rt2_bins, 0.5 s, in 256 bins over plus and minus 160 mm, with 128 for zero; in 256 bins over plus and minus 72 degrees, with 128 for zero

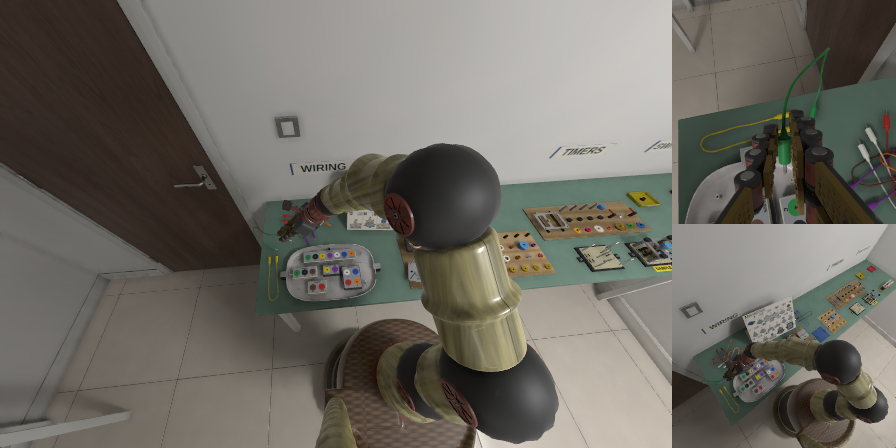R 472 368 230, 7 62 -78, 99 -11 0, 11. Base. Camera 47 193 936, 56 -2 -83, -3 -100 0

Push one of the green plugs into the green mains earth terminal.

0 85 124 53 164 124 126 239 128 128 128
